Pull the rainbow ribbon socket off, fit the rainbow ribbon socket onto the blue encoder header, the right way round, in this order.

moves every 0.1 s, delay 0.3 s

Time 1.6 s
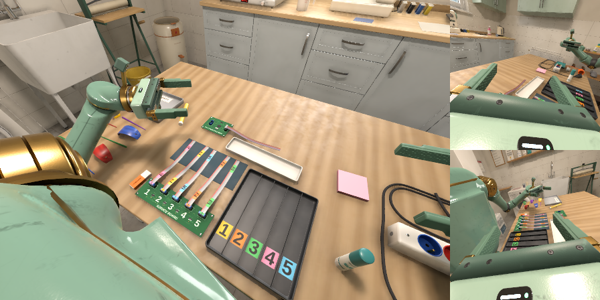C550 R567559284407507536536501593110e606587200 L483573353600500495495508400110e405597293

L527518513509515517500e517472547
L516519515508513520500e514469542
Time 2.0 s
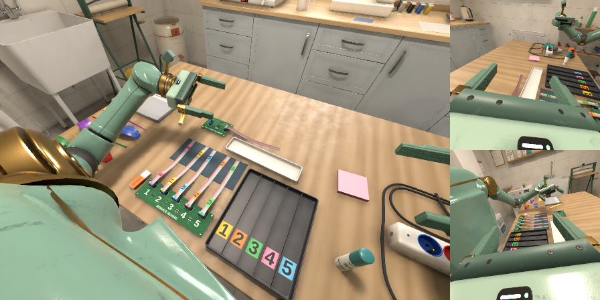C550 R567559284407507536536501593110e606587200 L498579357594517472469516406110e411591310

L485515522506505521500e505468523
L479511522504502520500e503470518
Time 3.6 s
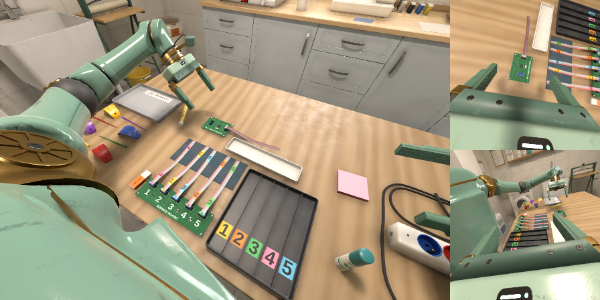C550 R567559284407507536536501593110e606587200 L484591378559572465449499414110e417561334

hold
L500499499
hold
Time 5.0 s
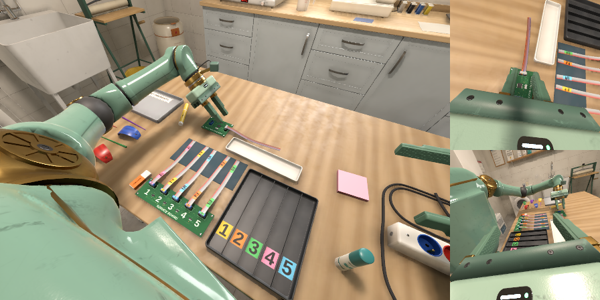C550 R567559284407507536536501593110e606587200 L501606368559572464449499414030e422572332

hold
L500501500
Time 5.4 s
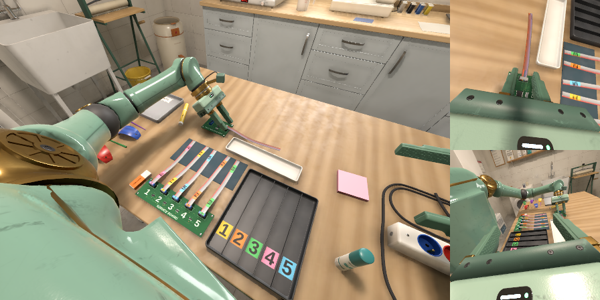C550 R567559284407507536536501593110e606587200 L504612367559572464449499414030e424575331

L499499499500501499500
L498500499500501499494
hold
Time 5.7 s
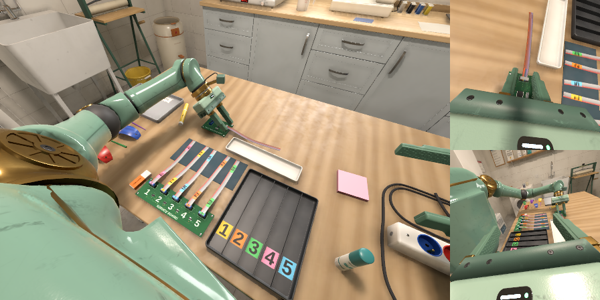C550 R567559284407507536536501593110e606587200 L504613367559572465449499414030e424575331

hold
L500499500500500500476
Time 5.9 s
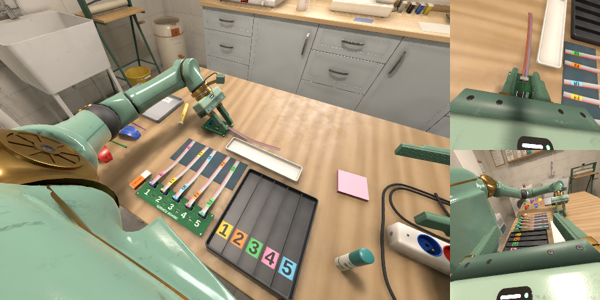C550 R567559284407507536536501593110e606587200 L504613366560572464449500414024e424575331

hold
hold
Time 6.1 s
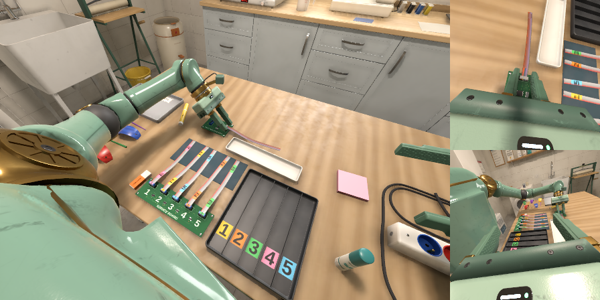C550 R567559284407507536536501593110e606587200 L504613366560572464449500414024e424575331

hold
hold
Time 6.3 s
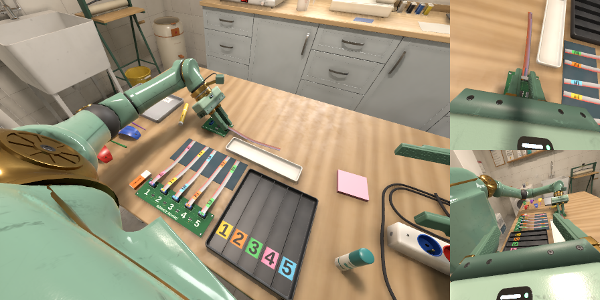C550 R567559284407507536536501593110e606587200 L504613367559572464449500414016e424575331

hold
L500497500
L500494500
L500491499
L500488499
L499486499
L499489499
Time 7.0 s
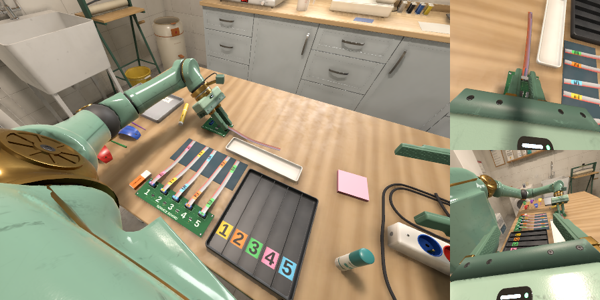C550 R567559284407507536536501593110e606587200 L504613366559572464448499414016e424575331

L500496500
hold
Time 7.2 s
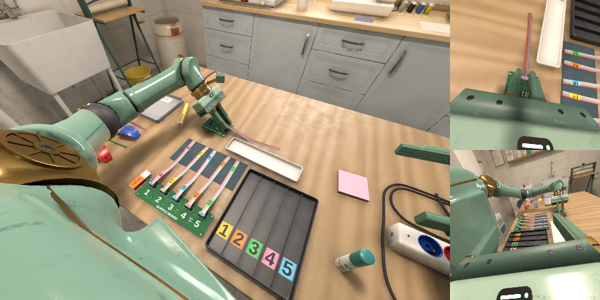C550 R567559284407507536536501593110e606587200 L504610366559572464449500414016e424574332

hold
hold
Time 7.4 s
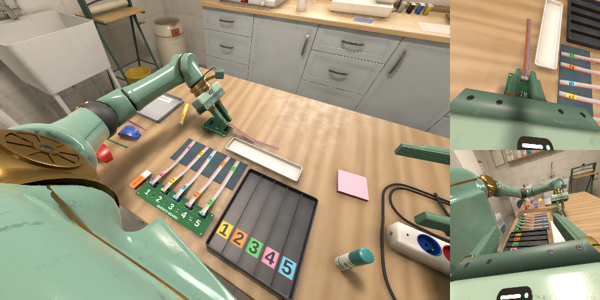C550 R567559284407507536536501593110e606587200 L504608367560572464449500414017e423574332

L490498505
L480497510
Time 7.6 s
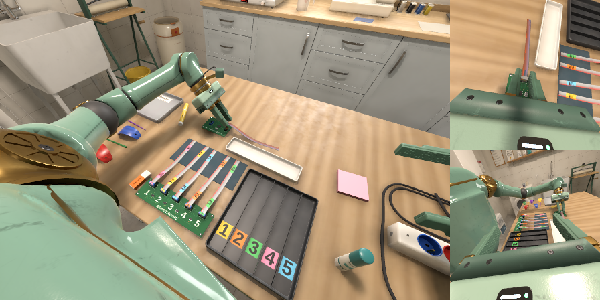C550 R567560284407507536536501593110e606587200 L504608367560572464449500414016e424574332

L473497514
L473500515
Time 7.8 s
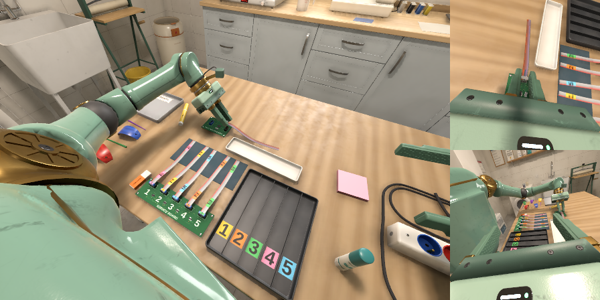C550 R567559284407507536536501593110e606587200 L504608367560572464449500414016e424574332

L478502513
L485503508
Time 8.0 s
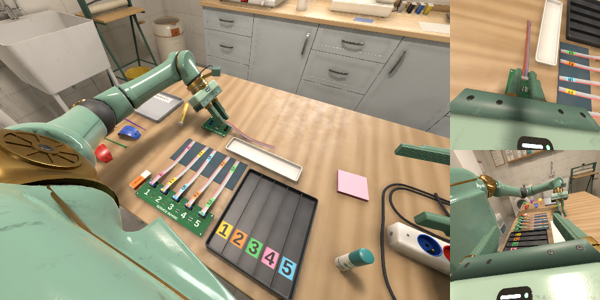C550 R567559284407507536536501593110e606587200 L500608369560572464449500414016e422572332

L492503504
L496504502
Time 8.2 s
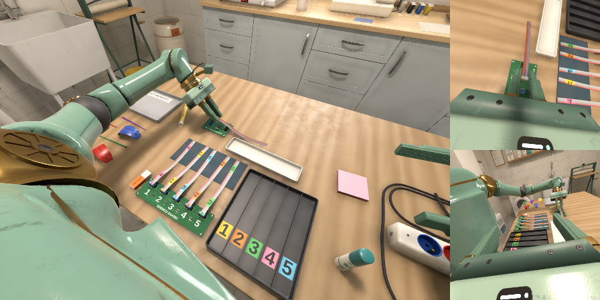C550 R567559284407507536536501593110e606587200 L493608373560572464449500414016e420569332

hold
L500501500
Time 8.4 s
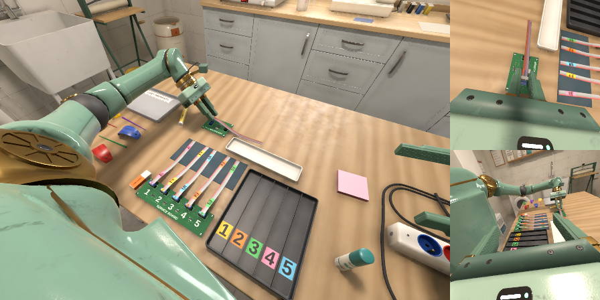C550 R567559284407507536536501593110e606587200 L491608374560572464449500414016e420569332

hold
hold
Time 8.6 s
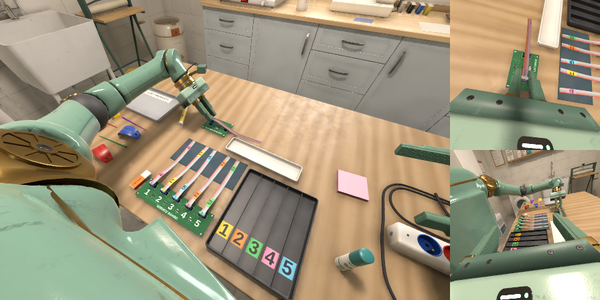C550 R567559284407507536536501593110e606587200 L490609375560572464449500414016e420569333

hold
L500501499
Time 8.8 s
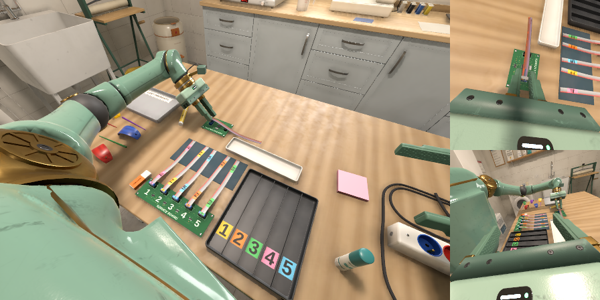C550 R567559284407507536536501593110e606587200 L490610375560572464449500414016e420569332

L500503499
L500504500
L499504500
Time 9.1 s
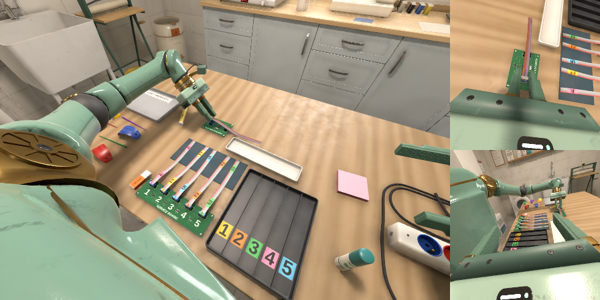C550 R567559284407507536536501593110e606587200 L490610375560572464449500414016e420569332

L500505499
L499507500500499501500
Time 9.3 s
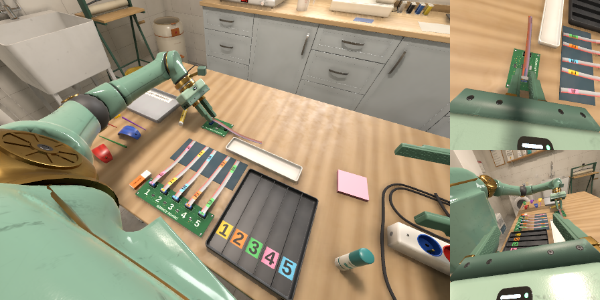C550 R567559284407507536536501593110e606587200 L490611375560572464449500414016e420569332

L499508500
L499510500501500502500
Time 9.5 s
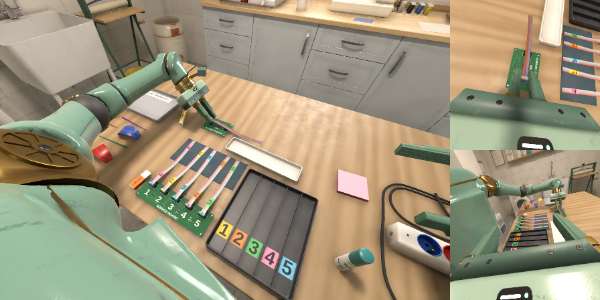C550 R567559284407507536536501593110e606587200 L490612375560572464449500414016e420570332

L499511500
L499512500
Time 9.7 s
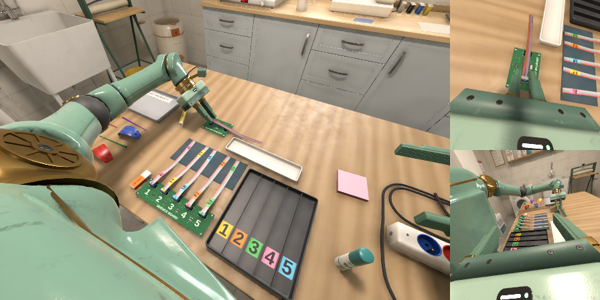C550 R567559284407507536536501593110e606587200 L490612375560571464449500414016e420570333

L500510500500500502500
hold
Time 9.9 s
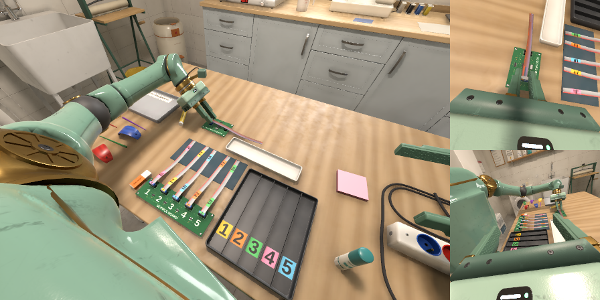C550 R567560284407507536536501593110e606587201 L490613375560572465449500414016e420570333

L499506500500500501500
L499502500
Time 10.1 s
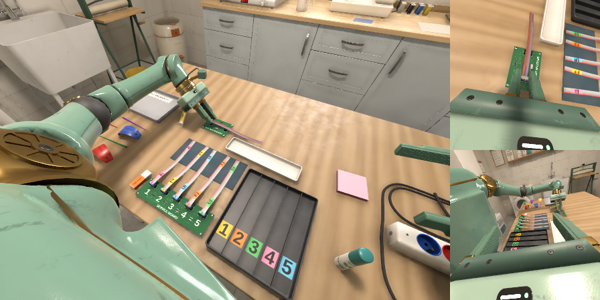C550 R567560284407507536536501593110e606587201 L490613375560572465449500414016e420570333

L499500500
L499498500500500500500e500503499
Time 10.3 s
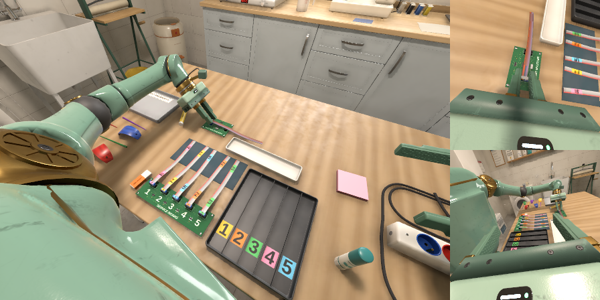C550 R567560284407507536536501593110e606587201 L490613375560572464449500414016e421570333

hold
hold
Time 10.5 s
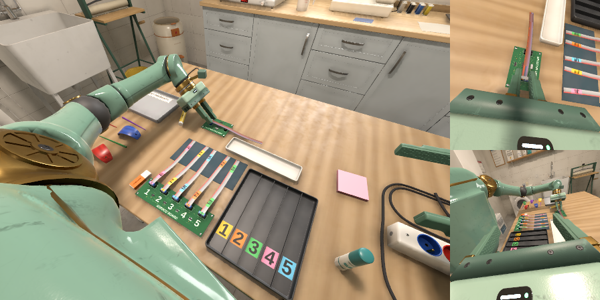C550 R567560284407507536536501593110e606587200 L490613375560572464449500414016e420570332

hold
hold
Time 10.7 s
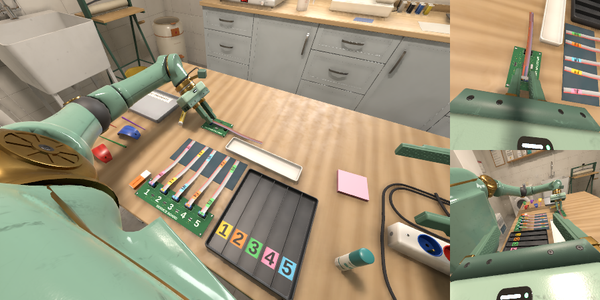C550 R567559284407507536536501593110e606587200 L490612374560572464449500414016e420571332

L500499499
hold
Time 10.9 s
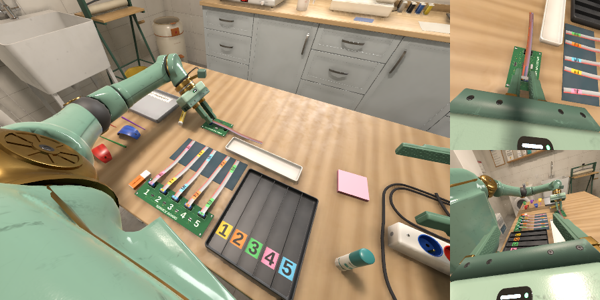C550 R567559284407507536536501593110e606587200 L490612374560572464449500414016e420571332

hold
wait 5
L500499499500500500514
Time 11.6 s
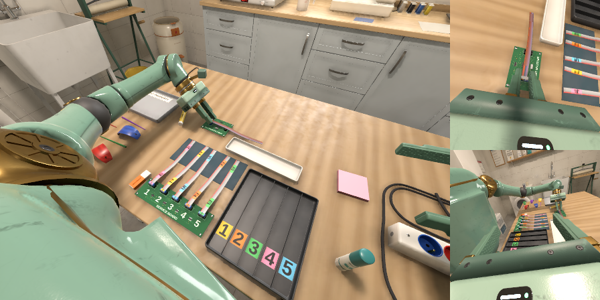C550 R567559284407507536536501593110e606587200 L490613374560572464449500414016e420571332

hold
hold
L497494501
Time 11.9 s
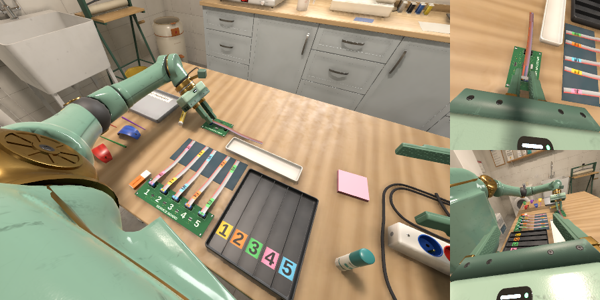C550 R567559284407507536536501593110e606587200 L490613374560572464449500414021e420571332

L494485503500500500536
L487475507
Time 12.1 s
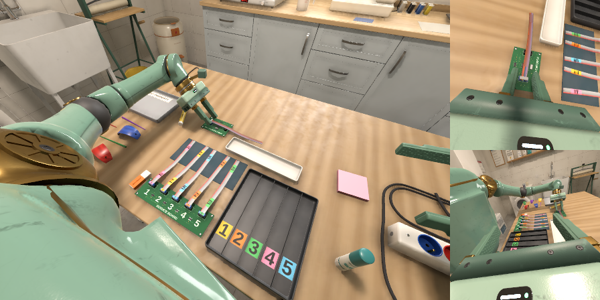C550 R567559284407507536536501593110e606587200 L490612374560572464449500414030e420571332

L478467512500500500540
L471464516500500500540
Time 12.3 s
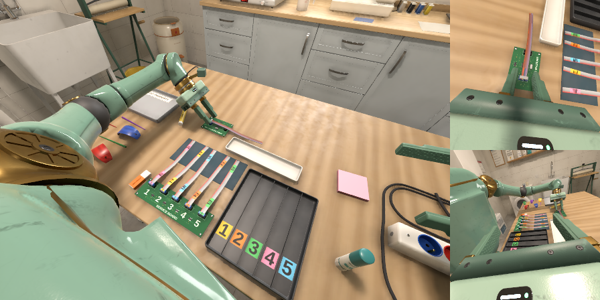C550 R567559284407507536536501593110e606587200 L490611375560572464449500414045e420570332

L468466517500500500514
L471472516
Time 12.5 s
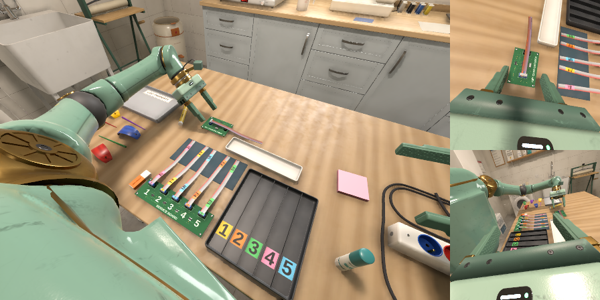C550 R567559284407507536536501593110e606587200 L486605377560572464449500414081e419568333

L477479512
L486487507
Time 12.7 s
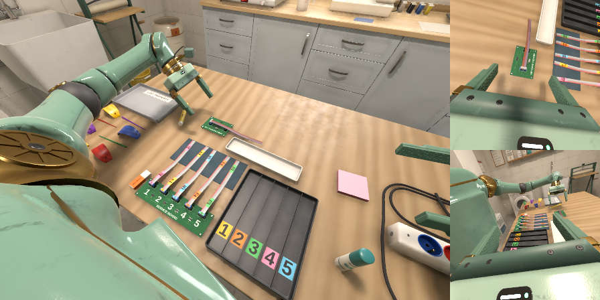C550 R567559284407507536536501593110e606587200 L480597381560572464449500414110e418563334

L494494503
hold
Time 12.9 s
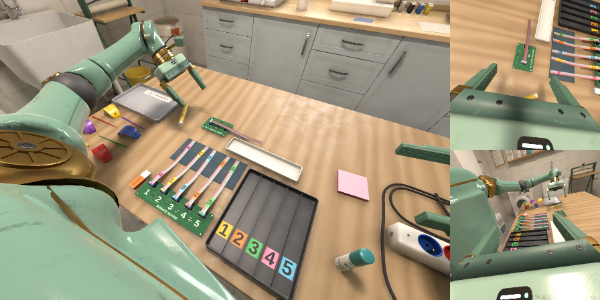C550 R567559284407507536536501593110e606587200 L474592384560572464449500414110e417558335

L500500499
hold
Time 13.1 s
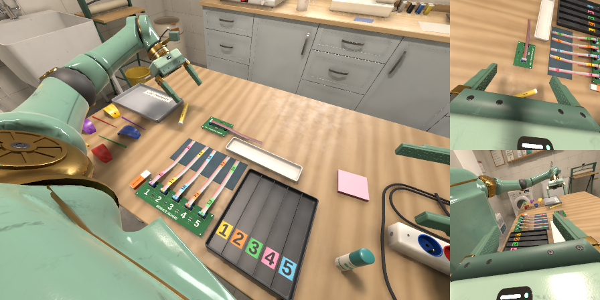C550 R567559284407507536536501593110e606587200 L472590385560572464449500414110e418556336

hold
hold
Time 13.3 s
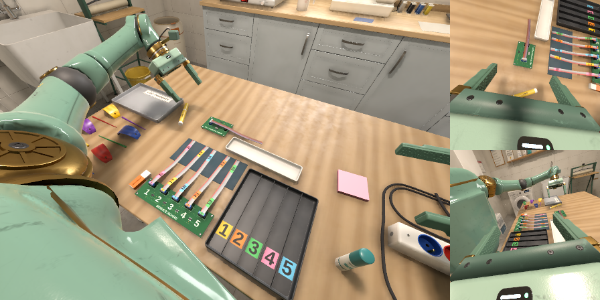C550 R567559284407507536536501593110e606587200 L472590385560572464449500414110e418556336

hold
hold
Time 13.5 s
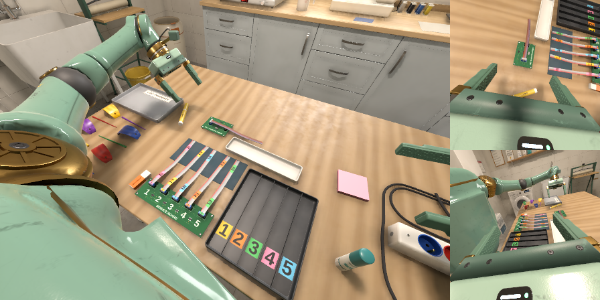C550 R567559284407507536536501593110e606587200 L472590385560572464449500414110e418556336

hold
hold
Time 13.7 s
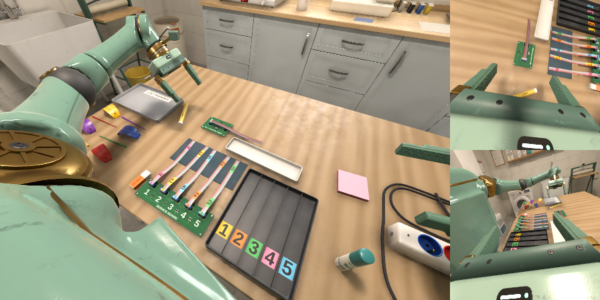C550 R567559284407507536536501593110e606587200 L472590385560572464449500414110e418556336

hold
hold
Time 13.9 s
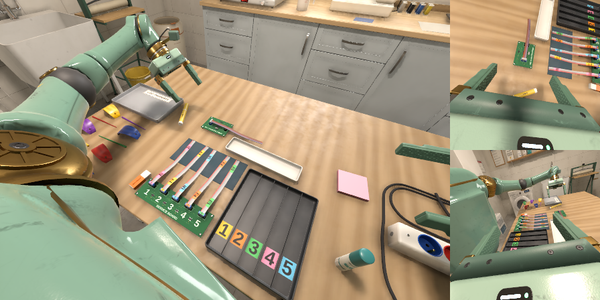C550 R567559284407507536536501593110e606587200 L472590385560572464449500414110e418556336

done
